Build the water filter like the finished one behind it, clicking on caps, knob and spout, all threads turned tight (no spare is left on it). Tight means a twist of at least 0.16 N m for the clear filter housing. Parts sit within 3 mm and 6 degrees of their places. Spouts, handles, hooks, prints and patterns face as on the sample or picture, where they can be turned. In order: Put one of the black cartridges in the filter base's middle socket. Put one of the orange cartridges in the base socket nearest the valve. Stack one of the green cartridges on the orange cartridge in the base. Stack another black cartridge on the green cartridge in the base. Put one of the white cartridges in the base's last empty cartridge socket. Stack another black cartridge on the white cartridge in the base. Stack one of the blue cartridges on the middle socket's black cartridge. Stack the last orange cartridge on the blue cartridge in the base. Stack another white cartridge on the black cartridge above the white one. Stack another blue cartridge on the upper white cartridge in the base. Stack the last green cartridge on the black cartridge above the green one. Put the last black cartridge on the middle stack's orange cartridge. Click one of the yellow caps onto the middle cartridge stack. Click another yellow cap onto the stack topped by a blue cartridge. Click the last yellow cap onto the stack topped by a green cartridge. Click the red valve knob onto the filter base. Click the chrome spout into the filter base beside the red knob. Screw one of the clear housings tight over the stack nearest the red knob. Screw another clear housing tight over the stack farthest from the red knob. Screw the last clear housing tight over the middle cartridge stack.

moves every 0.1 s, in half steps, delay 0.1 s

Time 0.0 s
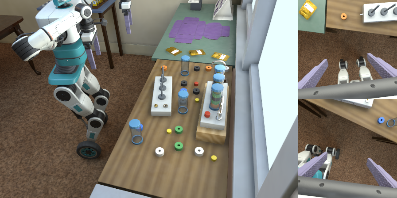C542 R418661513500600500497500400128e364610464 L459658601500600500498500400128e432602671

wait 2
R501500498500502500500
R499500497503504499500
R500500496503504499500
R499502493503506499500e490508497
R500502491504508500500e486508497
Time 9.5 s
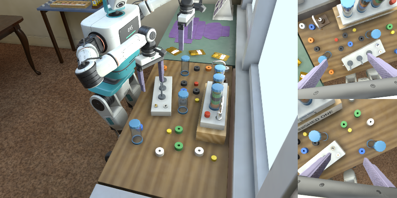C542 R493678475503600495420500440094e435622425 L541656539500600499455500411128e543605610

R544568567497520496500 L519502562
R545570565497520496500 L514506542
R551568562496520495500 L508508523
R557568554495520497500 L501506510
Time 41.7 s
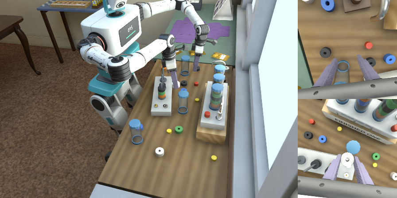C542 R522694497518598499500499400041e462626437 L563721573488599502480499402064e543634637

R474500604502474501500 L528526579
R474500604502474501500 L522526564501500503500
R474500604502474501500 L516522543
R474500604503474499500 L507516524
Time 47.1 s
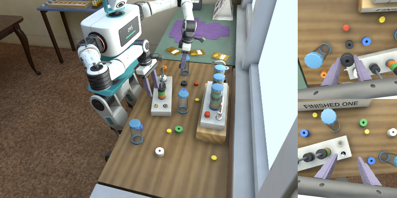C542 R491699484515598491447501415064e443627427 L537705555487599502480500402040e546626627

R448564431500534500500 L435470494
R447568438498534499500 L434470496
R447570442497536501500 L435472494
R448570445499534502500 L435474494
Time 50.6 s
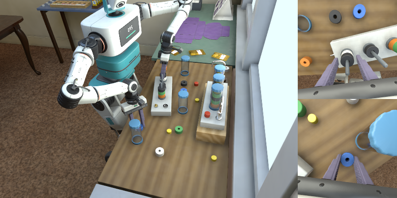C542 R470737458509598485412500452040e411643423 L507718552486599503480500402058e548630615

R505460512 L499456502
R514446525 L500438504501500503506
R525436546 L501422519502500505500
R532434563 L503420536502500505500
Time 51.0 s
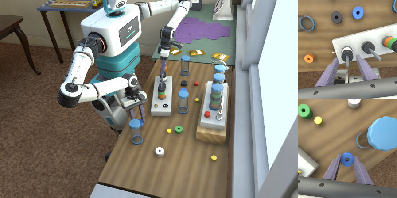C542 R471728461509598485412500452040e412641422 L507709552486599503480500402058e548626617

R536436572e603482508 L505450562502500505500
R537438575e611474517 L506490585502500505500
R539440575 L507528592501500507500
R539442575 L505550587502500505500
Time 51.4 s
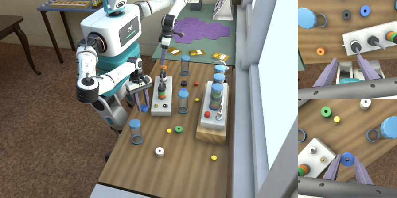C542 R479714476509598484412500452040e433637424 L509698565482598503480500402064e543623634

R537442575 L505562580503500506500
R537442575 L505568575503500506500
R540446578 L506570574503500504500
R542450582 L505570571503500504500
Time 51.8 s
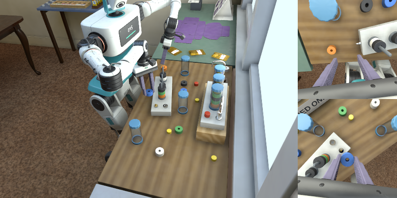C542 R487701493509598484412500452040e455631433 L510711583476597504481500402064e533632654

R544460583e580466570 L504562559503500504500
R545470586 L504552548501500503500
R545484590 L503538531
R545496590 L502524517502500501500
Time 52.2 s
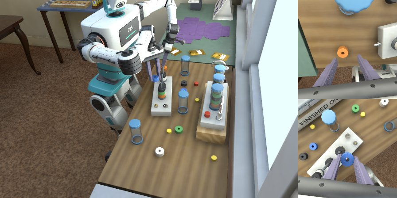C542 R496692511508598484412499452040e474624448 L510725596473596505481500402064e523637665

R541510576 L502512505
R532518558
R519522536
R509520516
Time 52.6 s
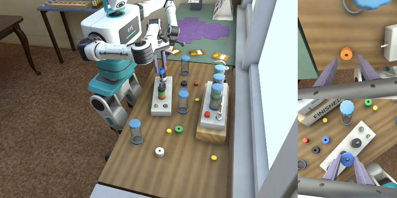C542 R505693528508598484412499452040e485624465 L511728599473596506480500402064e523638665

R503514504
hold
R500500500
hold
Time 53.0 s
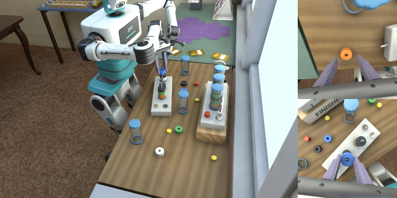C542 R506696530509598485412500452040e486626467 L511728599473596506481500402064e523638665

R500500500
R499508502 L502502501
R499518502 L502508501
R501536503 L501514503
R501554503 L501516503
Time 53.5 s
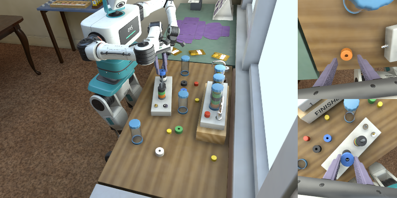C542 R506699531509598485412500452040e486627467 L511729599473596506481500402064e523638665

R500566500 L502520501e508498493
R498570499 L500522500
R498560499 L500520500
R500544500500500500518 L500518500498500499460
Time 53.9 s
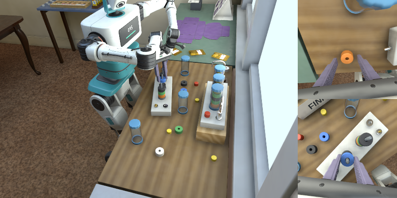C542 R506713531508598485412500452040e487634468 L511734599473596506481500402064e524638664

R500526500 L502514501498500499460
R500512500 L500508500500500500460
L500504500
hold
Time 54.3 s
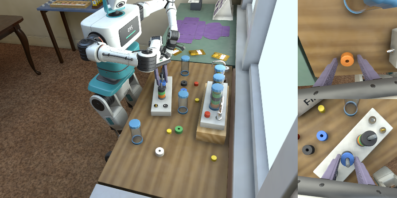C542 R506718531508598485412500452055e488638468 L511736599473596505480500402053e525639663

L500500500500500500460
L500500500500500500490
L500500500500500500490
L500500500500500500490
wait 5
R500490500 L500490500
R501476498 L499476497
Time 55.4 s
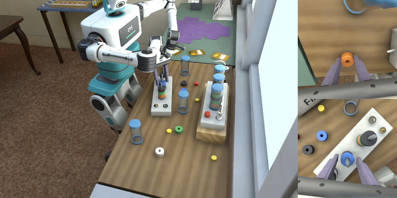C542 R506718531508598485412500452058e487638468 L511736599473596505480500402040e525639663

R500454496502500501500 L494458486
R499436488504500502506 L488444471
R497426469505500503500 L482438454
R495426445505500503500 L478440445
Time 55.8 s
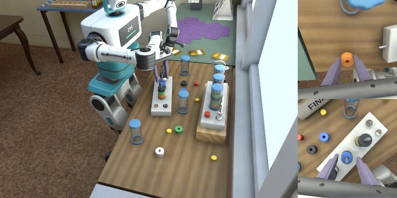C542 R506709530508599486412500452058e486633466 L510728596473596505481500402040e525637663

R493446421507502504500 L476444439
R491470407506502506500 L475446437
R491490399504500505500 L474448434e548466428
R492502398505500503500 L474448434
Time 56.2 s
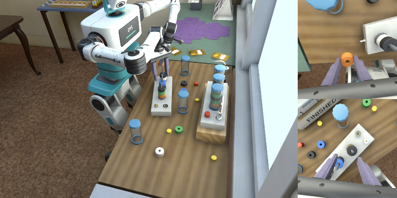C542 R504697514505599491412500452064e475628449 L505715583474596506480501402040e535634651

R489510399505500503500 L474448434
R490516397504500505500 L477450433
R491522399504500505500 L481452430
R491526402505500503500 L484454428
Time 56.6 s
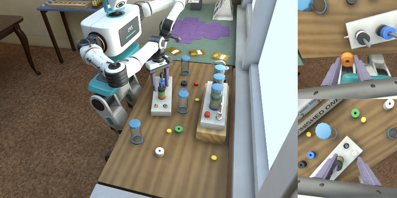C542 R502698491503600496412500452064e456631433 L500704568474596506480501402040e544627634

R491532402505500503500 L493462424e513470421
R491536402505500503500 L502470420
R493538403505500503500 L515480417
R490538404504500505500 L523492419
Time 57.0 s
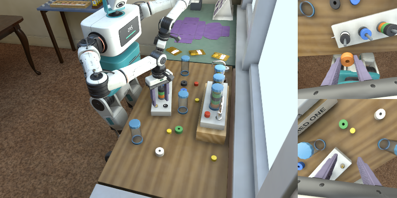C542 R500705470500600501412501452064e439635425 L498695551473596506480501402040e547621615

R490538404505500503500e453508490 L527500424
R492538405505500503500e463508493 L527504433
R492538405505500503500e471506496 L521510452
R490540406505500503500 L512512473
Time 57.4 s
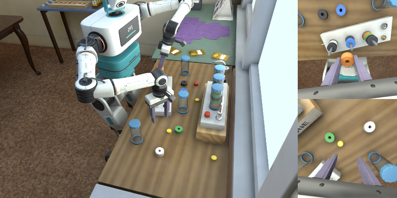C542 R499713448497600506412500452064e429638423 L503694535473596506480501402040e547621601

R492538405504500502500 L506506489
R492538409503500504500
R494536419504500502500
R495532434504500502500 L500500500
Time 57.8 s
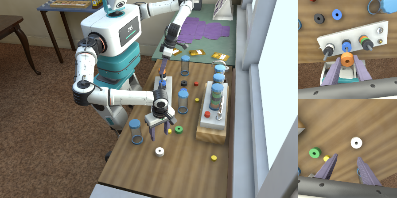C542 R497722428495599510412500452064e426641423 L505696531473596505480500402040e547622598

R497526455
R497518476
R499508490
hold
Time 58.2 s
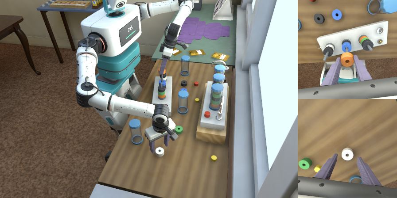C542 R496728417494599512412500452064e428643423 L505696531473596505481500402040e547622598

hold
R502500501
L500502500
R502504501 L500506500
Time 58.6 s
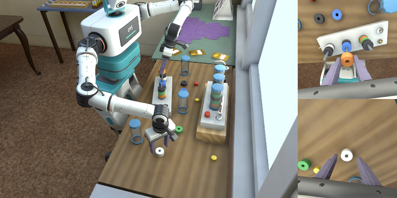C542 R496728417494599512412500452064e428643423 L505696531473596505481500402040e547622598

R501508503 L500512500
R501512503 L499526497
R501516503 L501538498
R499520502 L500548500
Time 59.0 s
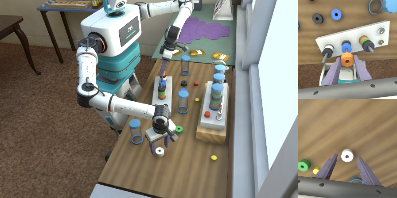C542 R496730417494599512412500452064e429644423 L505700531473596506480500402040e548624598

R499522502 L500552500
R500520500 L500546500
R501520498500500500460 L500534500500500500518
R500514500500500500460 L500522500
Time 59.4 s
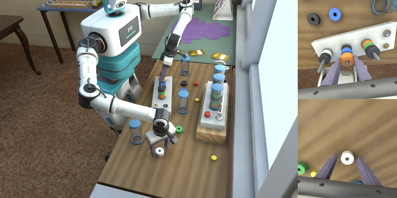C542 R496735417494599512412500452064e429646424 L505710531473596506480500402040e548629597

R499508502500500500460 L500510500e499498497
R500504500
L500500500
R502500501500500500460
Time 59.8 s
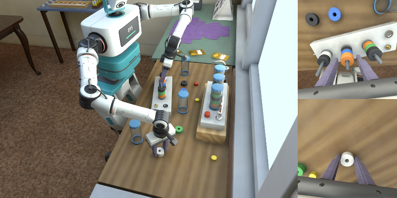C542 R496737417494599512412500452040e430647424 L505712531473596506480500402058e548630596

R500500500500500500490
R500500500500500500490
R500500500500500500490
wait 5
R500488500 L500488500
R501476503 L502476501
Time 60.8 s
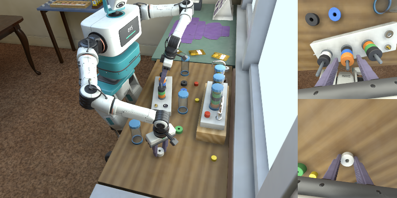C542 R496737417494599512412500452040e430647424 L505712531473596506480500402058e548630596

R501460519 L511456506499492497500
R503450540 L524444515497484496506
R506446565 L549448531498480495500
R509450584502500501500e501480498 L574462544501478494500
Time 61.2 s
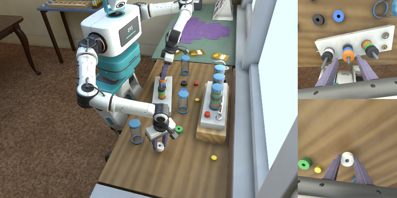C542 R496729422494599511412500452040e428644423 L508704532474597503486500401058e548626601

R509454593e507478499 L585478553501476494500
R507456597 L591492554501474494500
R509458598 L592500557501474494500
R510458599 L593500555502474492500e486498568
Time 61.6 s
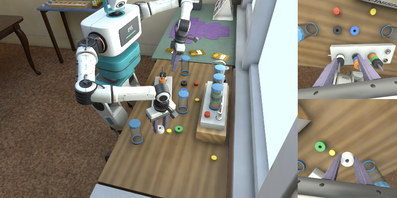C542 R498718441494599511412500452040e428640423 L525698543479598499505500400064e547623618

R509458598 L593500555502474492500e485496558
R510460596 L593500555502476492500
R510460596 L593504555502476492500
R509458598 L595508551504474493500
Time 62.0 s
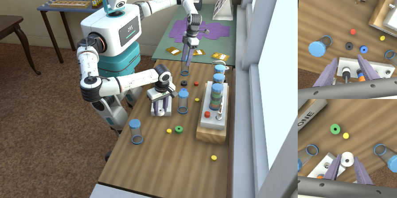C542 R500709463494599511412500452040e435637424 L546698556484599496524500403064e544623632

R509458598 L596516545504474493500
R510458596 L597526539504474493500
R509460598e565474531 L596538529504474493500
R510464599 L594546519502474492500e510508478
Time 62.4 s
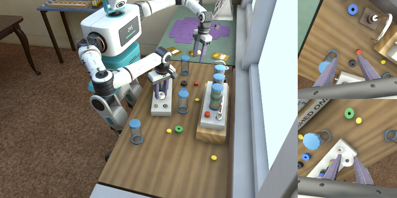C542 R502700484494599511412500452040e448634429 L567701566489599495543501410064e543626637

R509468601 L592554511505474491500e514516466
R509474601 L590558505505476491500e518526453
R511482601 L588564502504476493500e518532446
R509488605 L586564501504474493500e516534441
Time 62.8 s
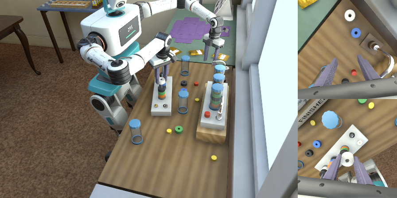C542 R504693506494599511412500452040e463628438 L587713569495600497560501420064e546630629

R509492605 L574558501504478493500e511532442
R511498606 L560550498504482493500
R511502606 L540538497503486495500
R509504601 L522524496500492496500
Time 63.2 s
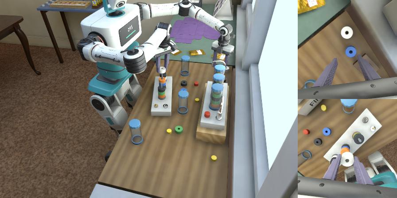C542 R506691530493599511412499452040e478626453 L604725571498600500573501431064e548638616

R509510589 L508512498
R507516572
R505520546
R502520522
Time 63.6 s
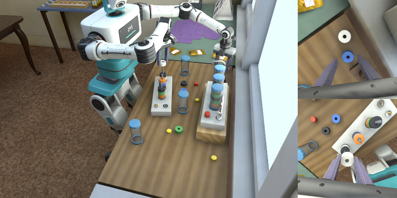C542 R507693549493599511412499452040e488627470 L606729570500600500575500434064e548640613

R501512507
hold
hold
R500506500 L502504501
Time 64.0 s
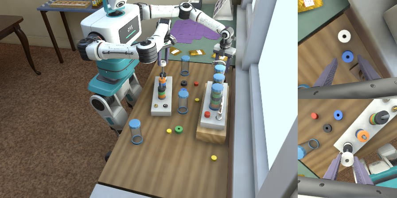C542 R508696552494599512412500452040e489628472 L606729570500600500575500434064e548640613

R500514500 L504508500
R500526500 L503512499
R500538500 L501516498
R499548502 L502520501
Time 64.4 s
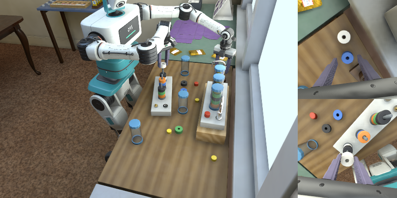C542 R508700552494599512412500452040e489630472 L607731570500600500575500434064e548641612

R500552500 L502522501
R500546500 L500522500
R500534500500500500518 L500518500500500500460
R500520500 L500512500500500500460
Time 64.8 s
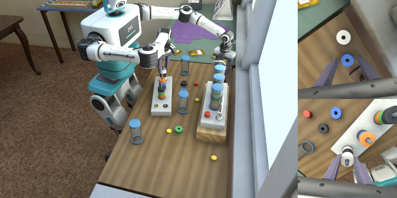C542 R508711552493599512412500452040e489635473 L607735570500600500575500434064e548644611

R500510500 L500508500500500500460
L500504500500500500460
L500502500500500500460
hold
